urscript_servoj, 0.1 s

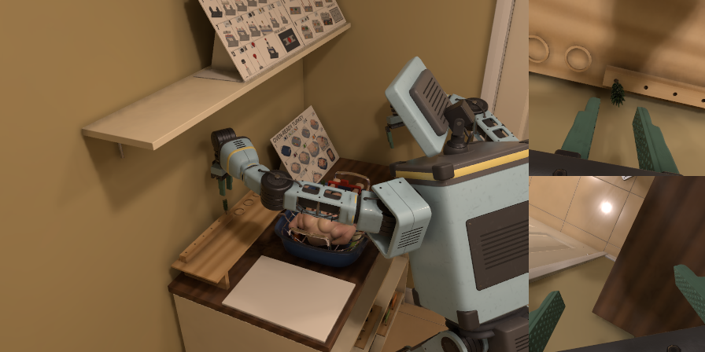R joints 128 17 -102 50 -71 109 -134, 593 -204 225, -27 -10 -96, 21 96 -16, 110. L joints 127 57 -91 49 -93 97 -148, 571 593 229, 8 5 -100, -63 77 -1, 34. Torso joints 431. Base. Camera -855 936 1097, 82 -29 -49, -36 -93 -7
servoj([2.2406, 0.2990, -1.7792, 0.8772, -1.2349, 1.9097, -2.3309]) # right
rq_move(0) # right
servoj([2.2143, 0.9874, -1.5829, 0.8594, -1.6308, 1.6955, -2.5910]) # left
rq_move(175) # left
set_torso([0.431])
set_base([0.000, 0.000, 0.0000])

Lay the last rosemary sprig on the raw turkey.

servoj([2.2142, 0.9779, -1.5832, 0.8306, -1.6368, 1.6891, -2.6093]) # left
set_base([0.000, 0.000, -0.0001])
